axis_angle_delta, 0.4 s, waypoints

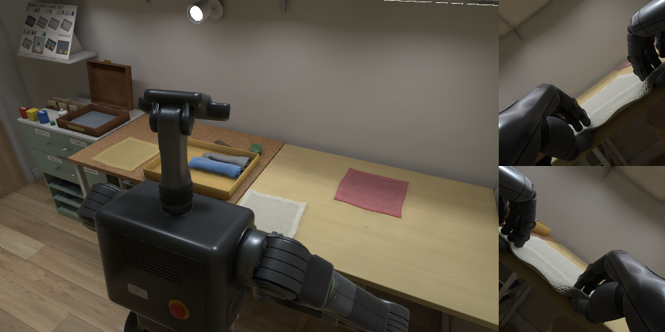R 382 -78 765, 68 16 -72, 70 16 70, 7, tips 15 36 125, 21 59 125, 4 57 126, -13 57 121, -27 59 109. L 383 59 765, 67 -18 -72, -69 17 -70, 9, tips 15 -34 124, 21 -58 125, 4 -58 125, -13 -57 122, -28 -59 110. Base. Camera -392 -356 1602, 77 35 -54, 41 -91 -1

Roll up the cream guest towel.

right position: 0.2 0.0 0.4; gripper: 0.0; thumb: 0.1 1.3 -0.4; index: 0.0 -0.7 -0.3; middle: 0.0 -0.5 -0.2; ring: 0.0 -0.4 0.0; little: 0.0 -0.5 0.0
left position: 0.2 -0.1 0.4; gripper: 0.0; thumb: 0.1 -1.0 -0.3; index: 0.0 0.7 -0.2; middle: 0.0 0.4 -0.1; ring: 0.0 0.6 0.0; little: 0.0 0.6 0.0
base: 0.0 0.0 0.0
